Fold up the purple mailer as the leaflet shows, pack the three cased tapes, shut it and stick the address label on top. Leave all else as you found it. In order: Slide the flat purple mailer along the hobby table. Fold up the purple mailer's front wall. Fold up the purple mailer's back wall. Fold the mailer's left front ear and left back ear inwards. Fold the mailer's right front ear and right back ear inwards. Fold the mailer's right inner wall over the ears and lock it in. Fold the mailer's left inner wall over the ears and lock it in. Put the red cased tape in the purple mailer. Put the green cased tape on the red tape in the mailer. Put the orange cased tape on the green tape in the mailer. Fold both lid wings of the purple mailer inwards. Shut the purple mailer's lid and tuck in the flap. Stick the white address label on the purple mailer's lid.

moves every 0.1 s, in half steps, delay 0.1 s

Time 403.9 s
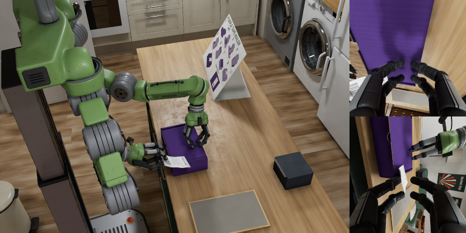C541 R475778504587543524542410511020t519479646i518515645m482515645r482484645e451730417 L509789534496596472596512526012t518513645i518485646m482485646r482515646e439736561

Rt500498500i500503501m500504501r501497500e493538518
Rt500498500i500503501m500503501r501498500
Rr501498501
Rt500501500i500499500m500499500r501501500 L500524500
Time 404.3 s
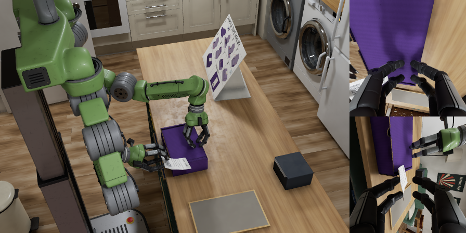C541 R476779503587543524542410512026t519477646i518519646m482519646r482481646e452730416 L509789534496596472596512526012t518513645i518485646m482485646r482515646e439736562

Rt500503500i500496499m500496499r501504499 L500510500
Rt500503499i500495498r501505498 L500492500
Rt500504500i500495499m500495499r501506499 L502474503
Rt500503499i500496499m500496499r501504499 L500460510t500508501
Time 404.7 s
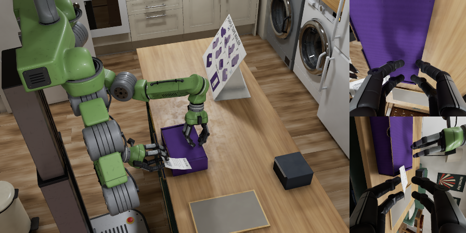C541 R476779503587544524542410512019t519480646i518515645m482515645r482485645e451730416 L509787534494596472596513526028t519529651i518485646m482485646r482515646e439735562

Rt500503500r501503500 L493454528499502498500t499489497
Rt500503500i500497500m500496500r501503500 L487460542502502496500t499484496
Rm500497500r501502500 L484466555502502496500t500486496
Rt500502500i500497500m500497500r501503500 L483470558502504496500t500492498
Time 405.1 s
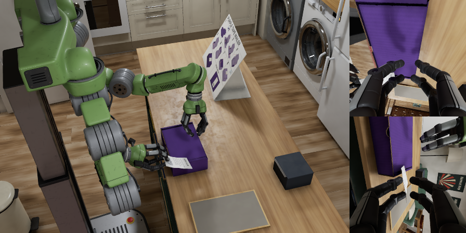C541 R476779504587544524542410512012t519484646i518511644m482511644r482489645e452730416 L507777542496596472596511525019t518520648i518485646m482485646r482515646e436732564

Rt500503500i500497500m500497500r501503500 L487478550
Ri500497500r501503500 L493486538502502499500
Rt500503499i500497499m500497499r502503499 L497494520
Ri500497499m500497499r502503499
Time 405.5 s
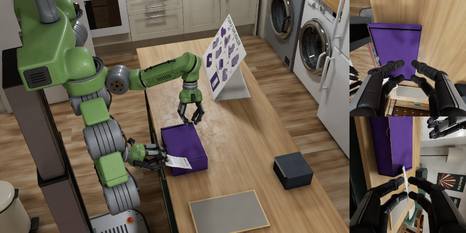C541 R476779504587544524542410512005t519487646i518508644m482508644r482492644e451730416 L505773552498596472597508524014t518515647i518485646m482485646r482515646e433731568

Rt500502500r502503500 L499502498
Ri500497500m500496499r502503500
Rt499502500i500496499m500495498r502504499
Rt499503499i500495498m500493497r502506498
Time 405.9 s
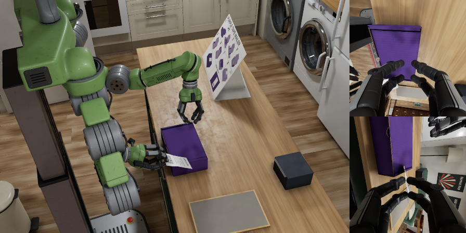C541 R476779504587544524542410512000t519489645i518504644m482507644r482493645e451730416 L504772552498596473597509523014t518515647i518485646m482485646r482515646e433731568

Rm500493497r502506497
Rt500504499i500496499m500491497r502507498
Ri500496499r502507498
Rr502507498
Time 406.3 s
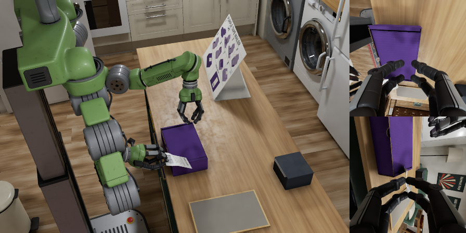C541 R476779504587544524542410512000t518490645i518503644m482506645r482493645e451730416 L504772552498596473597509523014t518515647i518485646m482485646r482515646e433731568

R498494497i500495498r502508497
R499478498r502508497
R502474509m500491496r502507497
R512480519r502507497
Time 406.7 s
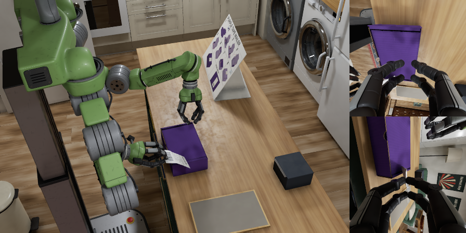C541 R476775505587544524543410511000t518490645i518503644m482506645r482494645e450731416 L504772552498596473597509523014t518515647i518485646m482485646r482515646e433731568

R519488536m500490495r502508496
R521496554503502500500t500505498i500493496m500489494r502510495 L499502496
R523500560t500506498i500492496m500487494r502511495
R526502561i500491495m500487493r502512494
